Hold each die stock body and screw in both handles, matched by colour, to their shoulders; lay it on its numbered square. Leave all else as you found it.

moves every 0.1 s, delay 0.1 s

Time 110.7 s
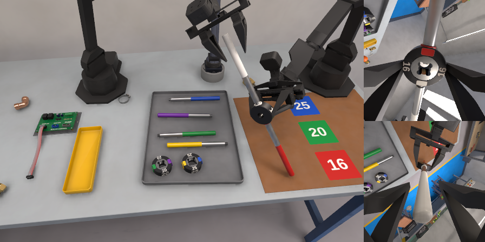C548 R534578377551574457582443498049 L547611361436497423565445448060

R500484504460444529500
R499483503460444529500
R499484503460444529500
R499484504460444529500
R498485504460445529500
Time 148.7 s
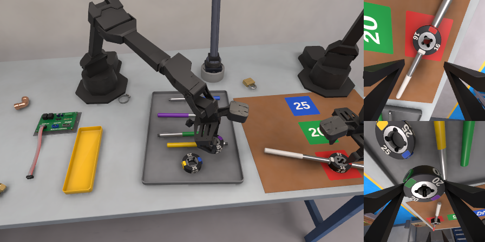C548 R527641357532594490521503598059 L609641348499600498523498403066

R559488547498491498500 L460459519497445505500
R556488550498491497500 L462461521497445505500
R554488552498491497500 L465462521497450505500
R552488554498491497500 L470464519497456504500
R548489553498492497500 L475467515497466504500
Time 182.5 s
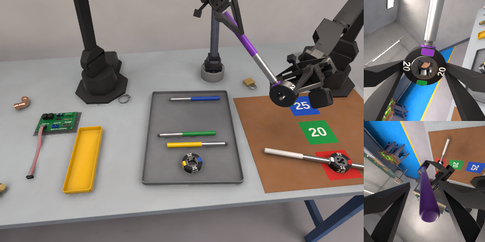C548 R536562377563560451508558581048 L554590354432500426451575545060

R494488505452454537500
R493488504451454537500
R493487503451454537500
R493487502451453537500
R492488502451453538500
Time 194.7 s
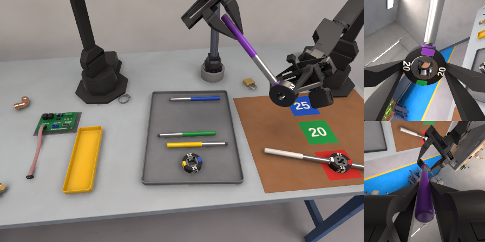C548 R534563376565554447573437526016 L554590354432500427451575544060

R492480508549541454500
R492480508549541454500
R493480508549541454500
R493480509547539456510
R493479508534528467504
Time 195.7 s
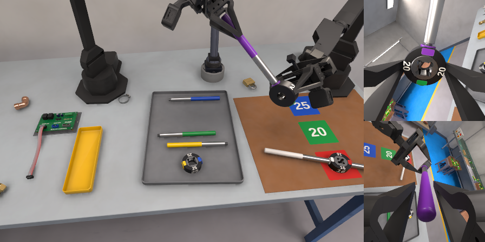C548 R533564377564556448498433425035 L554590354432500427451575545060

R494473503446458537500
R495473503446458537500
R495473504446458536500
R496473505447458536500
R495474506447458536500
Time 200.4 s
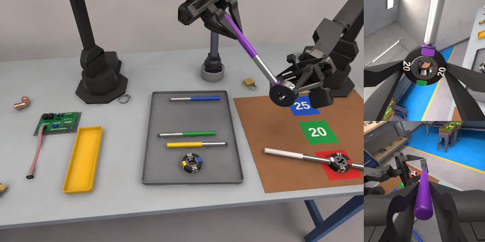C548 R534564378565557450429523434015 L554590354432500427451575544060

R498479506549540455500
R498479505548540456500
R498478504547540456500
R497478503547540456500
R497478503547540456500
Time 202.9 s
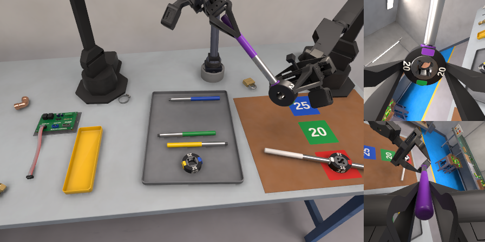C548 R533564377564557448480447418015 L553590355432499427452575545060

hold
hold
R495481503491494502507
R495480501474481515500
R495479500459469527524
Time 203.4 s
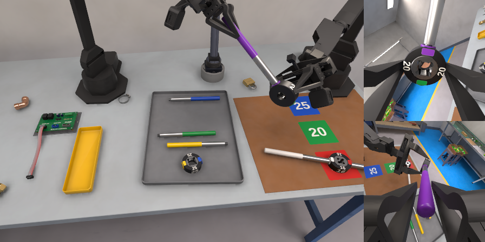C548 R533565378564557449467460414026 L554590354432499427451575544060

R495478500451461534500
R496478501448459536500
R496478501448459537500
R496478501448459536500
R497479503449459536500
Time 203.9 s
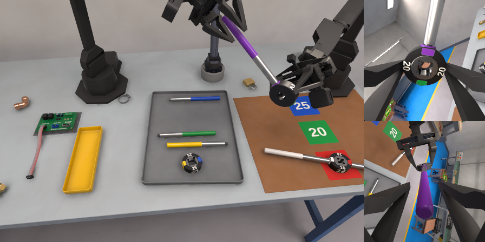C548 R533563377564555447539417460048 L554590354432499427451575544060

R497479503449459536500
R497480504449459536500
R497480504449460536500
R497480504448460536500
R497481505449460536500
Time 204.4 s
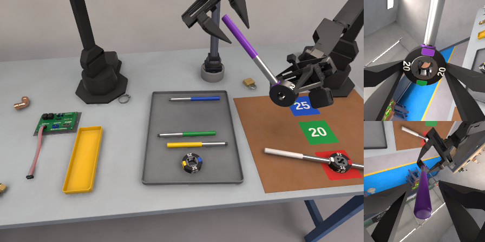C548 R534563377566554447575454547048 L554590354432499427451575544060

R497481506449459536500
R497483506450460536500
R496484506450460536500
R495484506450460536500
R495484506450460536500
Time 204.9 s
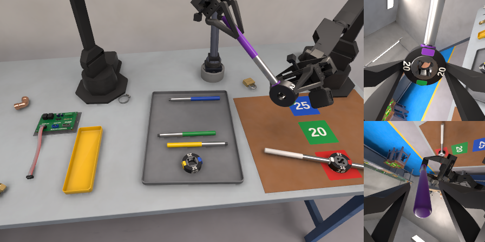C548 R535562378567553449535538586048 L554590354432499427451575544060

R494485506450459537500
R494485505449459537500
R494485505449459537500
R493485504449460536500
R493485503449460537500
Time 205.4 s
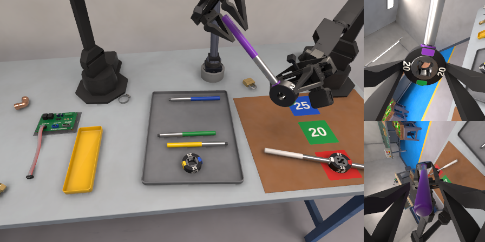C548 R535563379567555451458583536048 L554590354432499427451575544060

R492485502448460538500
R491485502448459538500
R492484502448459538500
R492484502448459538485
R492484501448459538500
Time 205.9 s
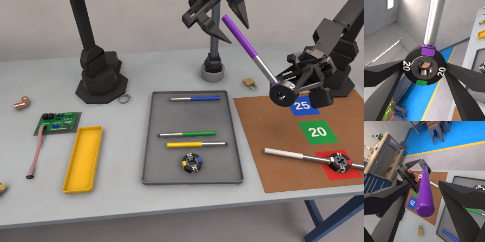C548 R534564378566556450425542449048 L554590354432499427451575544060

R493484501457466531500
R493484502472478519500
hold
hold
R494483503497499498500
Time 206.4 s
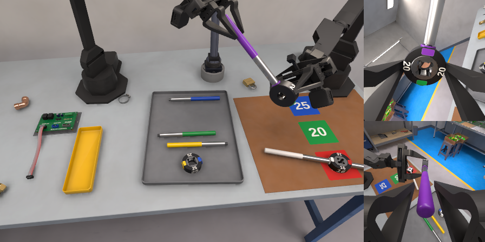C548 R534564378565557449445488417033 L554590354432499427451575544060

hold
hold
R494483503498500497467
hold
hold
hold
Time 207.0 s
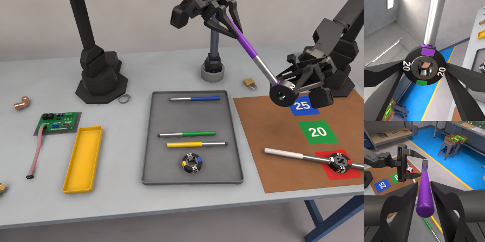C548 R534564378565557449446487417017 L554590354432499427451575544060

hold
hold
R495483503507507490500
R497483504522519477500
R498483505537531465500
R498483505545538458500
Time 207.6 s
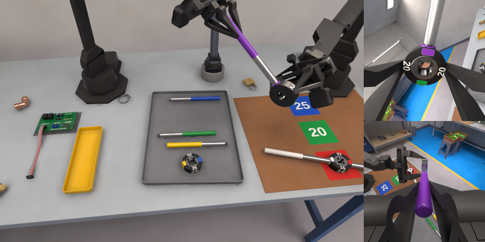C548 R534564378565557449439498421015 L554590354432499427451575544060

R498483505548540456500
R498482505548540456500
R498482504548540456500
R498482503548540456500
R497481502548541456500
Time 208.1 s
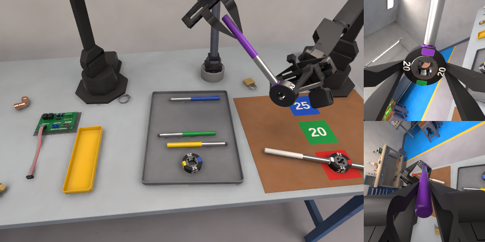C548 R534564378566556450430570486015 L554590354432499427451575544060

R497481502548541456500
R497481502547541456500
R497481501547540456500
R496481501546540457500
R496482501547540456500
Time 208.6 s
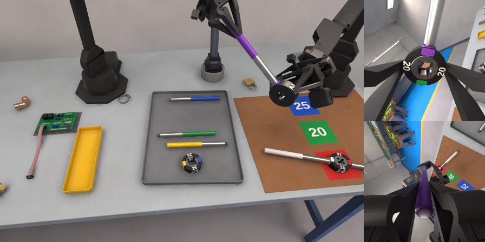C548 R535563378567555449492573568015 L554590354432499427451575544060

R495482501547540457500
R494483501547540457500
R494484501547540457500
R494484501547541457500
R494485501547540457500
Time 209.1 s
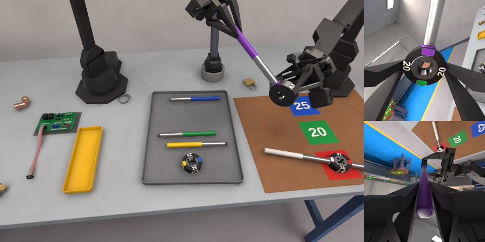C548 R534563377566554448561501579015 L554590354432499427451575545060

R494485502547540457500
R494485502547540457500
R494486503548541457500
R494486503548541457500
R495486504549541456500
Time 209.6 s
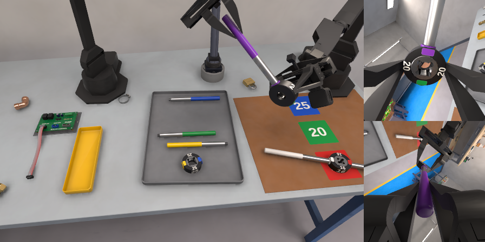C548 R534563377565555447568428510015 L554590354432499427451575545060

R495486505549541456500
R496486505549542456500
R496486505549542456500
R496486505549542456500
R496486505541535463500
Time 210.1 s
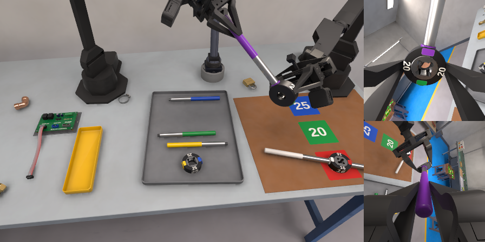C548 R533564377564556448505429429016 L554590354432499427451575545060

R496485505526522475500
hold
R496485504
hold
R496485504500501495510
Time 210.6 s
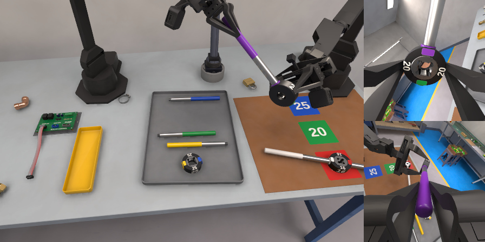C548 R533564378564557449464463414016 L554590354432499427451575544060

R496485504500501495504
hold
hold
R492479506498499497511
R487470510496498497500
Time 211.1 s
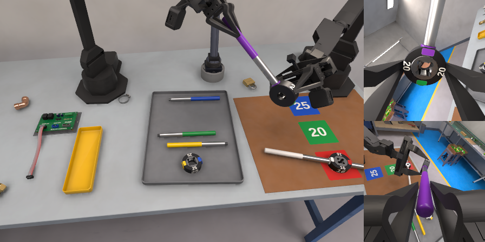C548 R533564378565556449462465414019 L554590354432499427451575544060

R479460516495498497540
R471449523495499496536
R464445529496499496500
R459449531
R460455529498500497500
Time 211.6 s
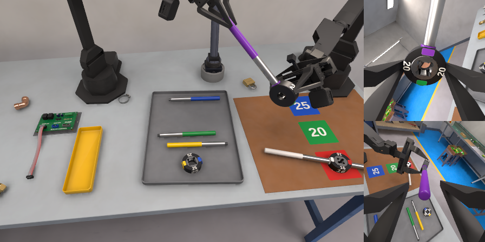C548 R529558382564557449464463414057 L554590354432499427451575544060

R465463524
R473471518
hold
hold
hold
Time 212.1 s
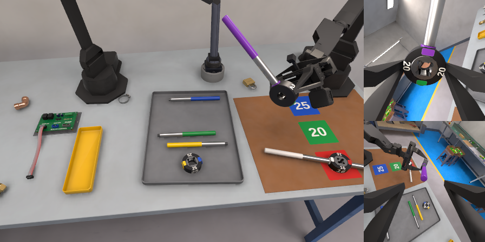C548 R520550389564557448465462414066 L554590354432499427451575544060

hold
L507471502494500504500
R492486504499500497467 L510467503490500501500
R496495503497497501500 L513466500485499496500
R501506500495494506500 L517466498480499491500
R504516497491489514500 L520465494474498485500
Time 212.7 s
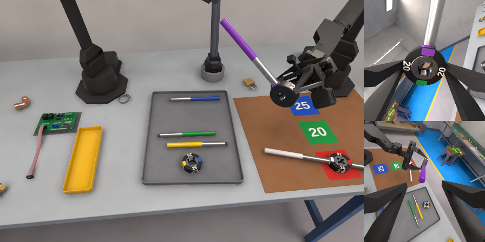C548 R519550389564557448465462414054 L554590354432500427456580541060

R507526494487483520500 L523465490470498481500
R509539491483476529500 L523466486467498477500
R509548489480470535500 L522469482466498475500
R508555487477464540500 L522472481465498474500
R506559487477459542500 L520474480465498473500
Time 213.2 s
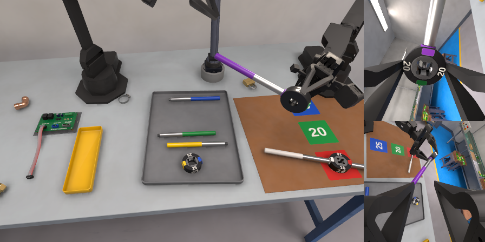C548 R522560387559565452501440420033 L560591349432500427489599510060

R504561487478455542500 L520476480465498473500
R502562488481453541500 L520477480465498473500
R500562489483451540500 L520478480465498473500
R497562490485449539500 L520478481465499472500
R495561492487446537500 L519477482465499472500
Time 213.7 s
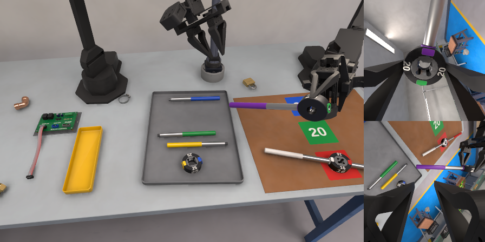C548 R524584383544581461575443466033 L568590342432500426534589469060

R493561493490445535500 L517477483465499472500
R491560494492444533500 L514477485465498472500
R489560495494442531500 L511478488466498473500
R487559496497441529500 L507478492470499476500
R485558497500440526500 L505478495474499481500
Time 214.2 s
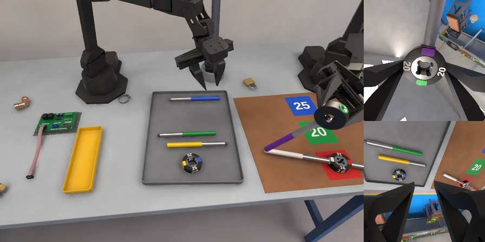C548 R522608380527593474589486543033 L574590337433500426567544440060

R484557499502441524500 L503476500479499487500
R483555500504443521500 L503475503484499492500
R484552499505449517500 L502475504
R485547498505457512500 L502475505493500501500
R487539496505468508500
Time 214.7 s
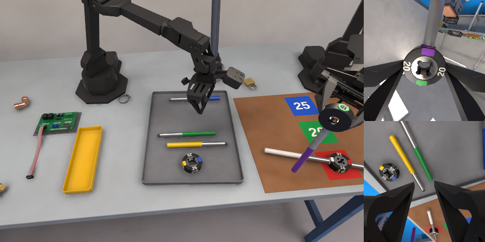C548 R516630380509599490529507595033 L575590336433500425574513434060

R490532496504478505500
R494522495502488503500
R497515496501494501500
hold
R499503497
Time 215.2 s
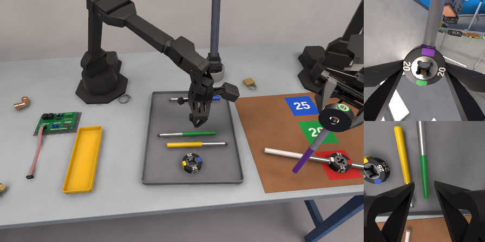C548 R513643379503600497498504600033 L575590336434501425574513434060

hold
hold
R501501499
R501504500
R502511500
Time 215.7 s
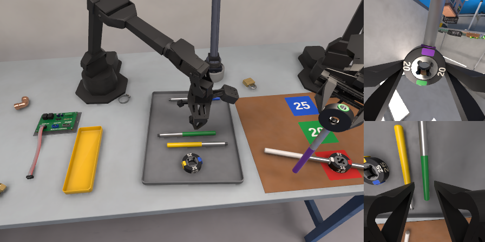C548 R512644378503600497497503600033 L575590336434501425574513434060

R503516501500501500500
R503521501
R503523501
R502522501
R502519500
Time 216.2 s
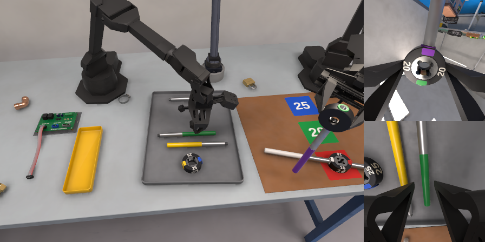C548 R513651378502600497498503600033 L575590336434501425574513434060

R501514500
R501510500
hold
hold
hold
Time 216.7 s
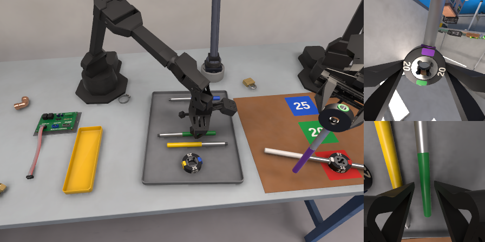C548 R513657378502600497498503600033 L576590336434501425574513434060

hold
R501498500499500499481
hold
hold
hold
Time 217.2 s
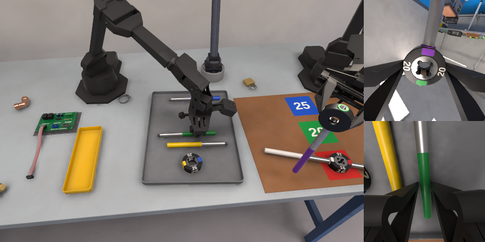C548 R513658378502600497498503600016 L576590336434501425574513434060

R502494499
R502483498498500498500
R503470496496500496500
R502462496
R502455496494500495500
R500448498492500495500
R498444500491499495500
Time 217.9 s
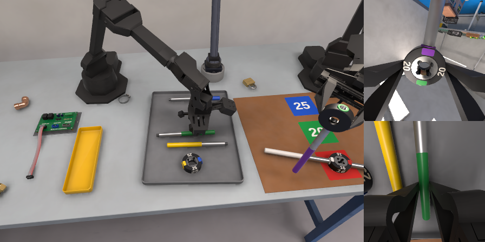C548 R512656379501600497497503600016 L576590336434501425574513434060

R495444504491496496500
R492445507492493496500
R490448510492491496500
R489452512492488496500
R486455513492487496500
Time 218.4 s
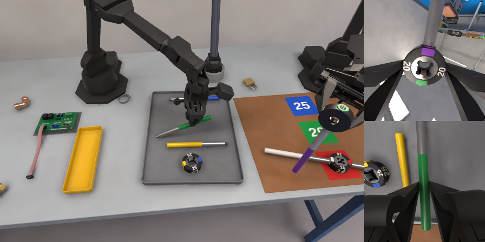C548 R509644380502599490492510599016 L576590336434501425574513434060

R484457514492486496500
R482459513492485496500
R480461512492485496500
R477463510492485496500
R474464508492485496500
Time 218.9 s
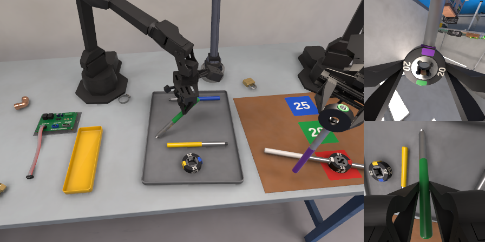C548 R502635386503599485474516595016 L576590336434501425574513434060

R472465506492484496500
R469465503492483496500
R467464499492483496500
R465464496491483495500
R463463492491482495500
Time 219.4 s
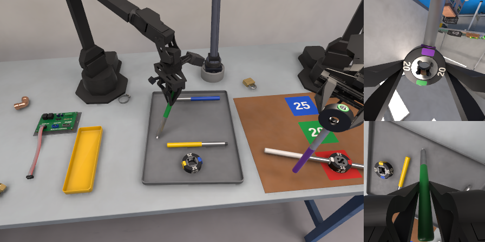C548 R491628388507598480453521586016 L576590336434501425574513434060

R463463490491482495500
R465464489491484496500
R470467489492486496500
R476472492493490496500
R482477494495493496492
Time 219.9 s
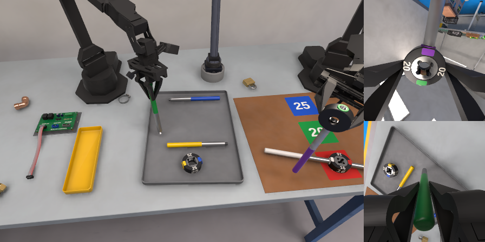C548 R477619385514596475434528570016 L576590336434501425574513434060

R488481497496496497492
R494484498497498497492
hold
hold
hold
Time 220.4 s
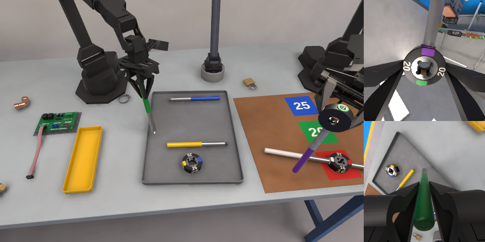C548 R473617383516595475430529565016 L576590336434501425574513434060

R503482500496500496500 L499481504495501503500
R507478499495500495500 L496488505494501502500
R513475499495500494500 L492493507493501500500
R520472499494499493500 L488499510492500498500
R526468501494499492500 L484504514491500496500
R531463502493499491500 L482505517489500495500
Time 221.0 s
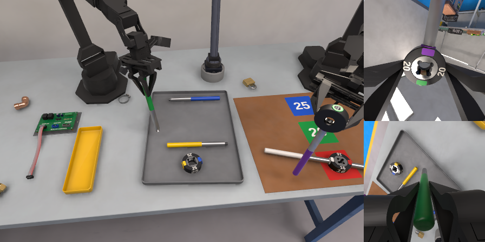C548 R476614383518594473430532564015 L574592337434500425575506434060

R535458503493499490500 L479505520488500493500
R538455503492498490500 L477505523487500492500
R540454504492498490500 L475505524486500491500
R541454504492498489500 L473504526485500490500
R541455504492498489500 L473504526485499490500
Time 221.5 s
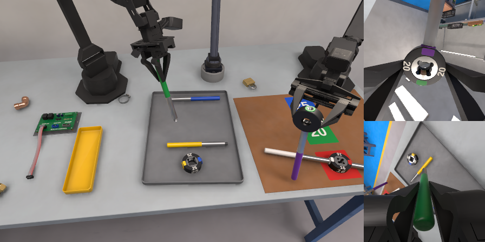C548 R489600385529589466434544560015 L565599344434499425574486434060

R541455504492498488500 L473504526485499489500
R542455504492498488500 L474505526485499489500
R543455504492498488500 L475506525485500489500
R542455504492498488500 L475506524484500489500
R540457504492499488500 L477505523484500489500
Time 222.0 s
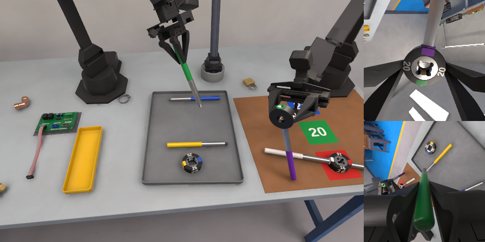C548 R504587387541582460439557555015 L555606353434500425570462439060

R535461503493499489500 L478501520485499491500
R530465503493499490500 L480496516486499493500
R523471502 L485493511489499496500
R516476501496499494500 L489489507491500498500
R510481501497500495500 L492485503
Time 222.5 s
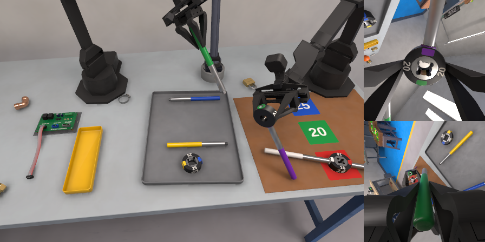C548 R516577389549575455444566550015 L548612359435500424563445445060

hold
L495481500494500502500
hold
hold
R504489498 L497477500
R507489497498499497500 L498475500495500504500
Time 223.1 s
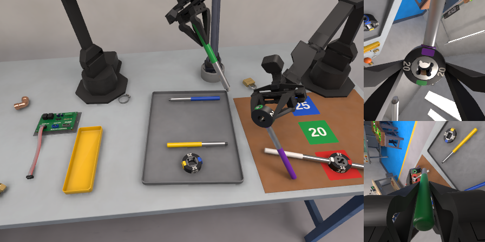C548 R517575389550574455445567550015 L548613360435500424563443446060

R513490494
R519490491498498497500
R525492486498498496500 L498475500
R530494483498498496500
R531496481498498496500
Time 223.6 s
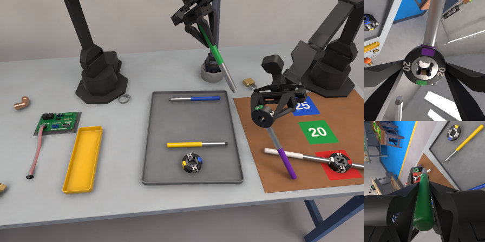C548 R522576387551574455445568549015 L548613360435500424563444446060

R530496481
R525496484
R520495487498499496500
R513493490
R509491493
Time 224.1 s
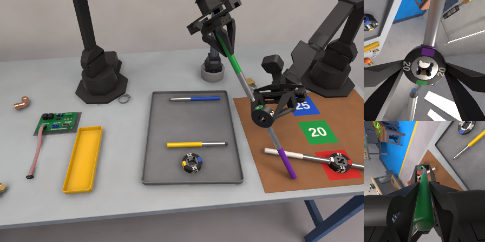C548 R532579381552573456444568548015 L548613360435500424563444446060

hold
hold
hold
hold
R499484499 L498474501495501505500
R498483499498500496500 L498473502
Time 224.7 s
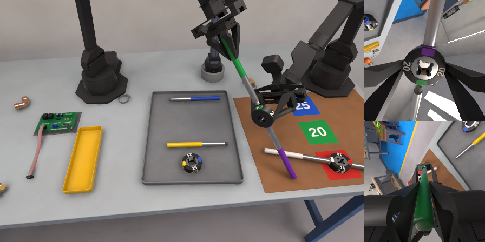C548 R535580380552573456444568547015 L548613360435500424563444446060

R497483499 L497472503
hold
R497482499 L497472503
L497472503
hold
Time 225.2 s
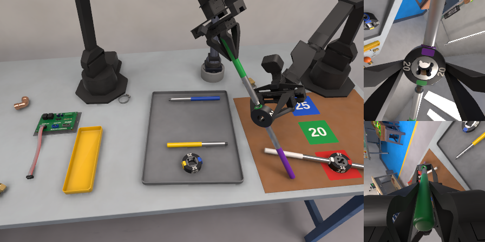C548 R535580380552573456444568547015 L547613360435500424563445446060

hold
L498472502
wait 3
R496481500 L499471501494500505500
hold
R496481499
hold
L499472501
hold
R496481500
hold
